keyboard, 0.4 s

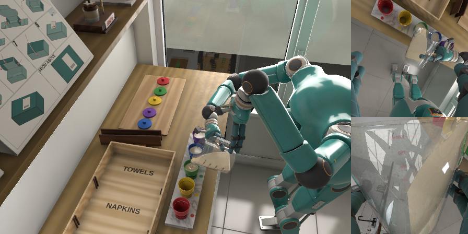R 132 1030 885, 3 14 -99, -40 91 12, 109, tips 0 -64 146, 12 64 147, -12 60 147. L 149 759 763, -22 96 19, -19 -23 95, 126, tips 0 75 145, 12 -74 147, -12 -74 147. Base. Camera 1170, -2 67 74, 100 3 0

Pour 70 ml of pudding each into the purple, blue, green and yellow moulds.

R> f1 x15
